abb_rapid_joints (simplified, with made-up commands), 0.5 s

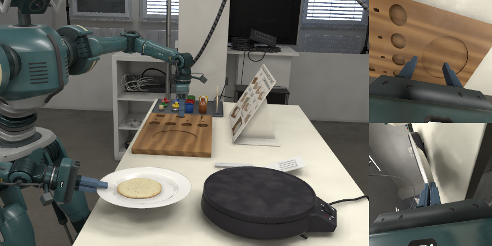R joints -19 36 -11 122 47 -19 71, 431 -174 921, 82 52 -25, -21 -13 -97, 4. L joints 106 88 -115 104 -92 81 -143, 373 471 965, 0 0 -100, 34 -94 0, 64. Torso joints 444. Base. Camera 1036 -1005 1432, -38 87 -30, 91 41 3
T_ROB_R: MoveAbsJ [-18.6,35.6,-10.9,122.5,47.3,-18.9,71.4], v10, fine, tool0;
T_ROB_R: g_MoveTo 3.9;
T_ROB_L: MoveAbsJ [106.1,87.6,-115.0,104.4,-91.6,81.0,-143.3], v10, fine, tool0;
T_ROB_L: g_MoveTo 64.0;
Set_torso [444.0];
Set_base [0.0,0.0,0.0];

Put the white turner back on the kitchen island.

T_ROB_R: MoveAbsJ [-18.7,36.2,-11.5,122.2,48.1,-16.7,70.8], v200, fine, tool0;
T_ROB_R: g_MoveTo 0.0;
T_ROB_L: MoveAbsJ [106.1,87.7,-115.0,104.5,-91.6,81.0,-143.3], v200, fine, tool0;
Set_base [-29.1,77.6,0.1];
